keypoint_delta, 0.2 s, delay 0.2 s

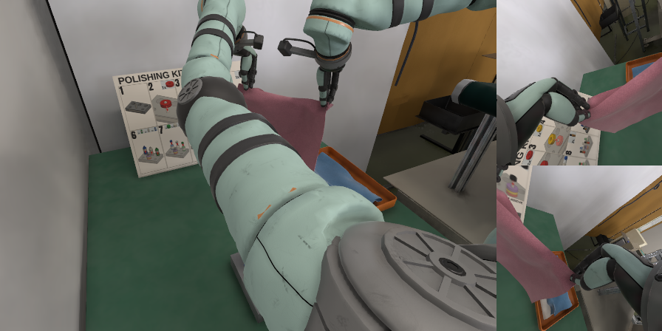R 168 250 598, 0 100 0, 48 0 88, 0, tips 12 35 103, 14 46 105, 4 44 104. L -2 249 702, 0 100 0, -38 0 -93, 0, tips 14 -30 104, 20 -41 105, 4 -42 104. Base. Camera 532, 0 58 82, 100 0 0

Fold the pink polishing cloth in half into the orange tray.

R499501501501499500501499500t502515494i502486494m500496498 L499501501t502481492i495512494m500504498 B508508371
